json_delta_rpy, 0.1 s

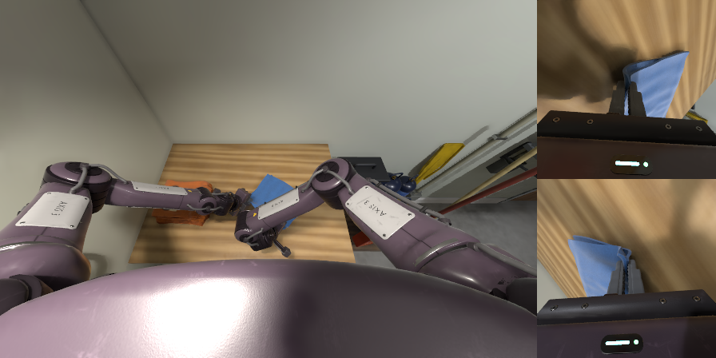R 358 -50 476, 44 -37 -82, -62 53 -57, 5. L 477 90 476, 44 -37 -82, 63 -53 57, 5. Base. Head 0 58. Camera 125 3 1237, 53 0 -85, 0 -100 0

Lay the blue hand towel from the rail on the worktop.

{"right": {"position": {"x": -4.2, "y": 3.1, "z": -4.7}, "rotation": {"roll": -0.2, "pitch": -0.2, "yaw": 0.0}, "grip": 0.00}, "left": {"position": {"x": -4.0, "y": 3.5, "z": -5.2}, "rotation": {"roll": 0.1, "pitch": -0.2, "yaw": 0.0}, "grip": 0.02}}
